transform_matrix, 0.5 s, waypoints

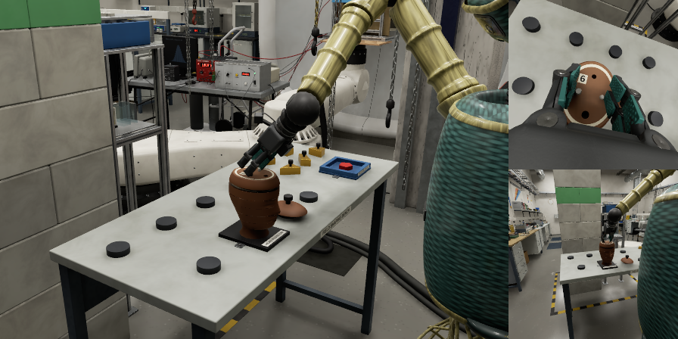R 668 -87 228, 63 -16 -76, -24 -97 0, 53. Base. Camera 228 1158 686, 31 -89 -34, -94 -33 1
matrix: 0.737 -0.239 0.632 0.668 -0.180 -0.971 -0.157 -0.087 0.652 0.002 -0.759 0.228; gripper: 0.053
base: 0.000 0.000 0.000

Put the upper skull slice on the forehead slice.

matrix: 0.738 -0.232 0.633 0.669 -0.175 -0.973 -0.152 -0.088 0.651 0.002 -0.759 0.221; gripper: 0.043
